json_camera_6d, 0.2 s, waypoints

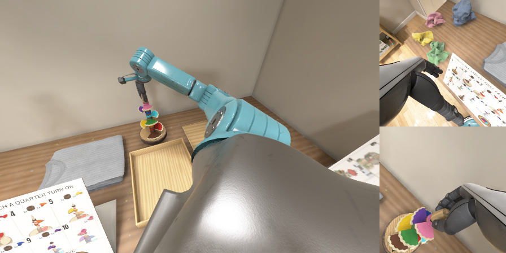R -218 -140 682, 0 73 69, -43 -62 66, 18, tips 15 29 124, 24 61 126, 7 62 125. L -546 185 132, 42 44 79, 88 -42 -23, 96, tips 15 12 123, 21 -106 124, 4 -106 125. Base. Head -71 43. Camera 630, 0 -73 -69
{"right": {"position": [-0.218, -0.140, 0.682], "rotation": [-0.901, 0.298, -0.315, -0.434, -0.618, 0.656], "gripper": 0.018, "thumb": [0.015, 0.029, 0.124], "index": [0.024, 0.061, 0.126], "middle": [0.007, 0.062, 0.125]}, "left": {"position": [-0.546, 0.185, 0.132], "rotation": [-0.228, -0.794, 0.564, 0.877, -0.419, -0.235], "gripper": 0.096, "thumb": [0.015, 0.012, 0.123], "index": [0.021, -0.106, 0.124], "middle": [0.004, -0.106, 0.125]}, "base": [0.000, 0.000, 0.000], "head": [-1.234, 0.756]}

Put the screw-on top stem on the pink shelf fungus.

{"right": {"position": [-0.218, -0.135, 0.686], "rotation": [-0.905, 0.293, -0.309, -0.426, -0.621, 0.658], "gripper": 0.003, "thumb": [0.017, 0.047, 0.119], "index": [0.022, 0.050, 0.122], "middle": [0.006, 0.054, 0.122]}, "left": {"position": [-0.546, 0.185, 0.132], "rotation": [-0.228, -0.794, 0.564, 0.877, -0.419, -0.235], "gripper": 0.096, "thumb": [0.015, 0.012, 0.123], "index": [0.021, -0.106, 0.124], "middle": [0.004, -0.106, 0.125]}, "base": [0.000, 0.000, 0.000], "head": [-1.232, 0.756]}
